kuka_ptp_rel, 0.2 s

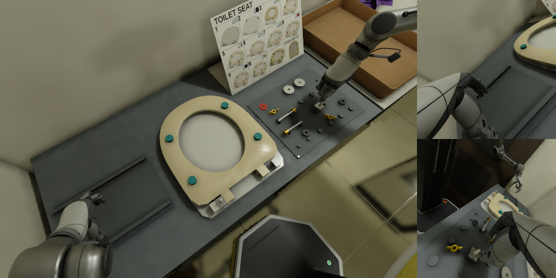R joints 41 80 -69 107 118 -48 -80, 469 -375 92, 1 0 -100, -7 100 0, 7, tips 16 34 134, 17 67 136, 7 47 80, -11 43 71. L joints -1 57 -14 113 43 -55 20, 534 455 103, 0 0 -100, -98 18 0, 83, tips 10 -1 134, 25 -101 135, 7 -101 136, -11 -43 71. Torso joints 844. Base. Camera 295 226 711, 40 -22 -89, -56 -83 -4

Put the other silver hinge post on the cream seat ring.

R: PTP_REL {A1 -0.84, A2 -1.83, A3 -0.54, A4 -1.79, A5 -1.23, A6 0.47, A7 0.19}
R: GRIP(7.2)
L: PTP_REL {A1 0.05, A2 -0.01, A3 -0.03, A4 -0.04, A5 0.01, A6 -0.02, A7 -0.01}
L: GRIP(83.8)
